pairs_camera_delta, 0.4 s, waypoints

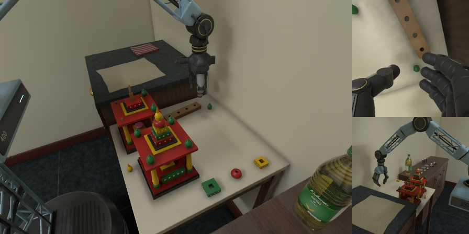R 107 -130 880, 7 75 65, -2 -65 76, 40, tips 0 -32 176, 30 30 178, 0 31 178, -30 31 178. Base. Camera 1364, -7 -77 -63

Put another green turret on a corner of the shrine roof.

position x=+59 y=+16 z=+49 rotation rx=+0.3 ry=+0.5 rz=-0.3 grip=-1 thumb thumb_x=+0 thumb_y=+1 thumb_z=+0 index index_x=+0 index_y=+0 index_z=+0 middle middle_x=+0 middle_y=+0 middle_z=+0 ring ring_x=+0 ring_y=+0 ring_z=+0 | base forward=+0 left=+0 turn_left=+0.0
